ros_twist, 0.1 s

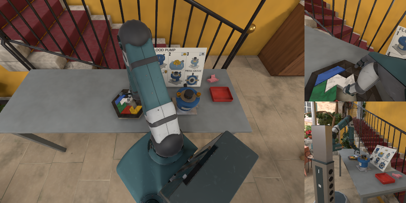R 508 -110 92, 28 27 -92, 71 -71 0, 45, tips 15 6 125, 15 88 126, 6 44 74. Base. Head -41 57. Camera -8 127 853, 40 -36 -84, -66 -75 0

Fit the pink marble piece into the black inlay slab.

twist: {linear: {x: -0.078, y: -0.181, z: 0.107}, angular: {x: -0.03, y: 0.01, z: -0.38}}
gripper: {position: 0.055}
thumb: {thumb_x: 0.000, thumb_y: 0.000, thumb_z: 0.000}
index: {index_x: 0.000, index_y: 0.000, index_z: 0.000}
middle: {middle_x: 0.000, middle_y: 0.000, middle_z: 0.000}
cmd_vel: {linear: {x: 0.000, y: 0.000}, angular: {z: 0.00}}
head: {pan: 0.00, tilt: 0.00}
